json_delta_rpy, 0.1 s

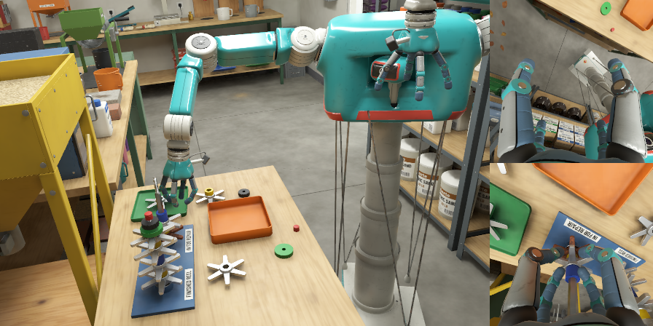R 415 -615 984, 12 -11 -99, 99 3 12, 34, tips 0 -24 123, 23 0 123, 0 23 123, -23 0 123. L 419 -18 1305, 0 0 -100, 0 -100 0, 126, tips 0 73 123, 73 0 123, 0 -73 123, -73 0 123. Base. Camera 1358 -209 1597, -87 -19 -46, -17 98 -8

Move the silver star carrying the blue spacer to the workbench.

{"right": {"position": {"x": 0.9, "y": -0.3, "z": 0.0}}}
